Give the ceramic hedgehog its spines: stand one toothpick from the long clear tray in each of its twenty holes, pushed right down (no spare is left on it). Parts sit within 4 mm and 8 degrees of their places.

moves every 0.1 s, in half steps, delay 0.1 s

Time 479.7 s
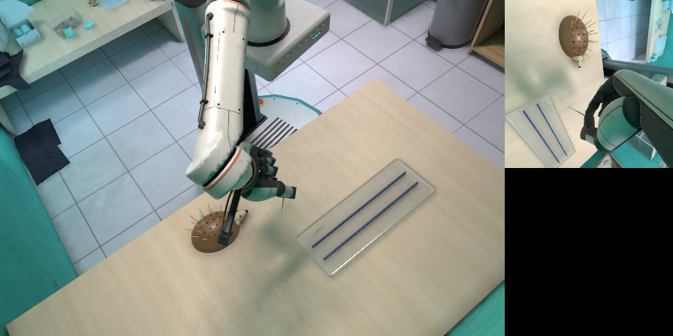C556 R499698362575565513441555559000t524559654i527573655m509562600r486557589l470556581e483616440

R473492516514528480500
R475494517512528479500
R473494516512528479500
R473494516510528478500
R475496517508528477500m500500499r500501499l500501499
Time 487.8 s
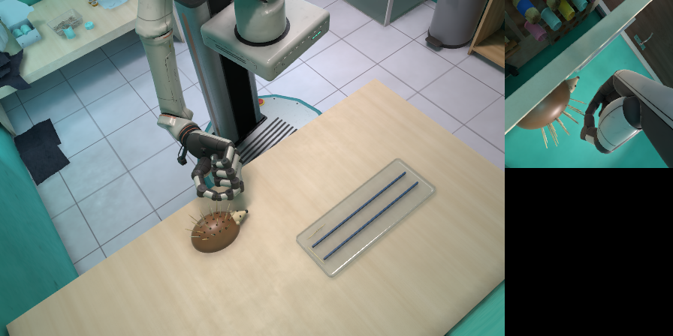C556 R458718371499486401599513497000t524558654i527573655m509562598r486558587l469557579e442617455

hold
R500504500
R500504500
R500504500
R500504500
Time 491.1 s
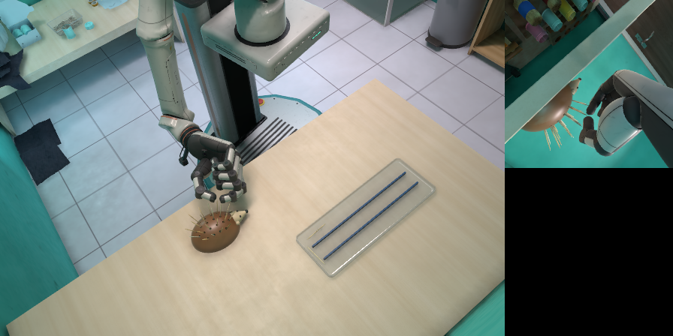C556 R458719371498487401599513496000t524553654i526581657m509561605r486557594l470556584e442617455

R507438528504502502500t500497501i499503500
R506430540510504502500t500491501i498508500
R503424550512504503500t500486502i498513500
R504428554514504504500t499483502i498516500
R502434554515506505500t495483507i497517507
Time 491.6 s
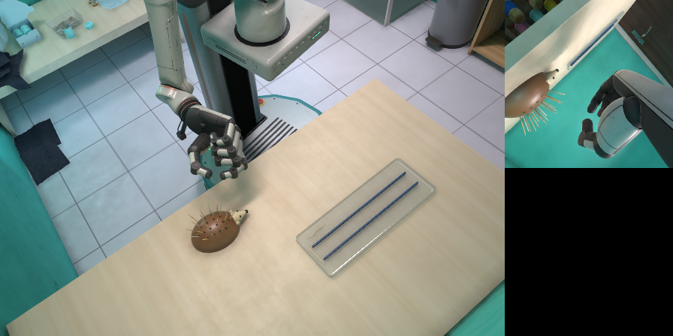C556 R459703380495494400599515494008t524545655i525588657m509562606r486557594l470556584e450598469

R501456551513506506500t495488507i498512508
R501486542511504505500
R500504524508502502500
Rt499499501
hold
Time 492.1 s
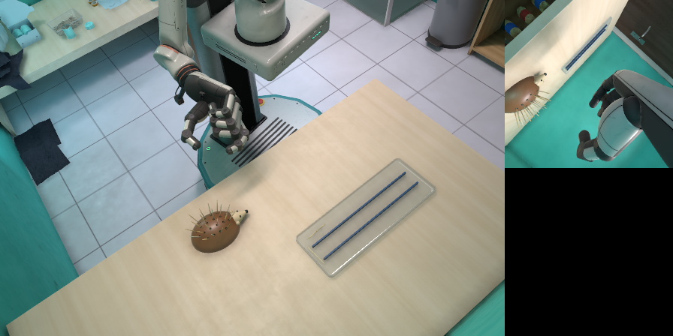C556 R459695391491505401598520492035t519528663i522606665m509562606r486557594l470556584e462585487

Rt503499500
hold
hold
hold
hold
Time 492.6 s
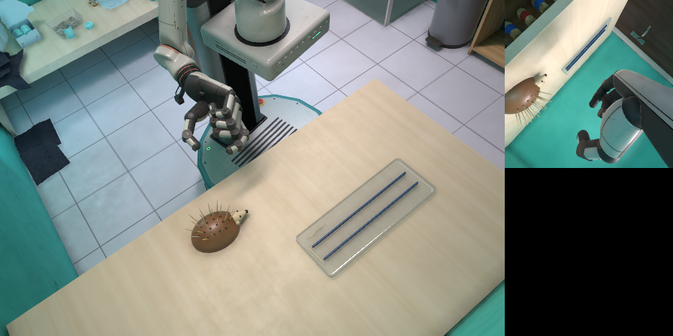C556 R459695391491505401598519492035t522527663i522606665m509562606r486557594l470556584e461585487

hold
hold
hold
hold
hold
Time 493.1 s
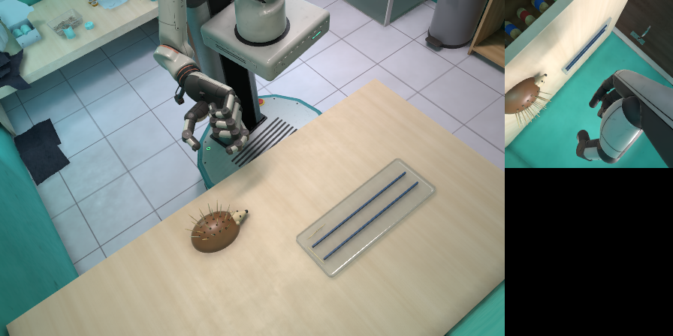C556 R459695391491505401598519492035t522527663i522606665m509562606r486557594l470556584e461585487

hold
hold
hold
hold
hold
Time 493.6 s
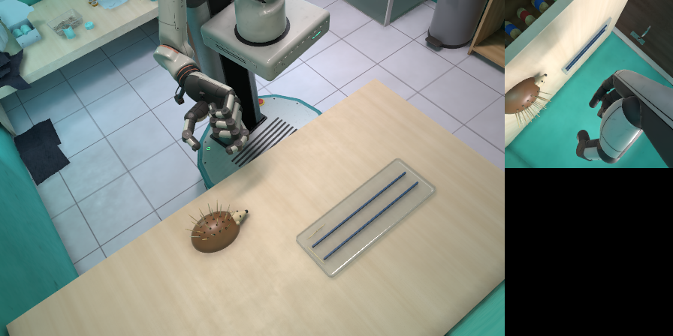C556 R459695391491505401598519492035t522527663i522606665m509562606r486557594l470556584e461585487

done
